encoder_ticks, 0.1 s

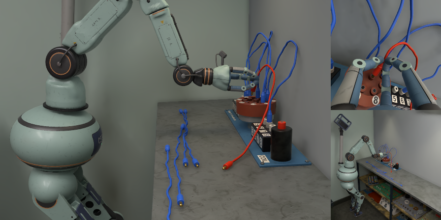R joints 10 34 119 -8 -64 93, 645 -82 184, 99 -4 -12, -4 -100 1, 1, tips 0 -14 146, 4 3 147, -5 3 147. Torso joints 276. Base. Camera 331 -1387 432, 0 97 -25, 100 -1 -5
2157,2432,3403,1957,1317,3110,1,0,-14,146,4,3,147,-5,3,147,276,0,0,2048

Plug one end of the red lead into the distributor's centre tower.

2156,2467,3397,1963,1239,3097,51,0,20,122,-36,-20,101,35,-20,101,276,0,0,2048
